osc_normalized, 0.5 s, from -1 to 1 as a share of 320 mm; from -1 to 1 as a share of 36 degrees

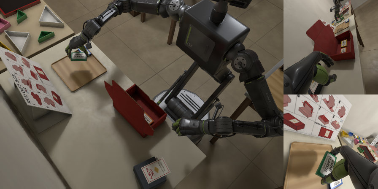R 534 -465 108, -1 0 -100, 79 -61 0, 86, tips 15 -4 125, 24 97 126, 7 97 126, -10 42 56, -22 42 51. L 420 240 152, 10 -15 -98, -53 83 -18, 30, tips 15 -24 124, 23 -69 126, 6 -69 125, -10 -40 66, -22 -39 59. Base. Camera 881 418 1171, -37 -37 -85, -76 65 5

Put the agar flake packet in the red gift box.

[-0.048, 0.149, 0.006, 0.002, 0.002, 0.129, -0.47, 0.000, 0.000, 0.000, 0.000, 0.000, 0.000, 0.000, 0.000, 0.000, 0.000, 0.000, 0.000, 0.000, 0.000, 0.000, 0.001, -0.001, 0.000, 0.000, 0.000, 0.000, 0.38, 0.000, 0.000, 0.000, 0.000, 0.000, 0.000, 0.000, 0.000, 0.000, 0.000, 0.000, 0.000, 0.000, 0.000, 0.000, 0.000, 0.000, 0.000]
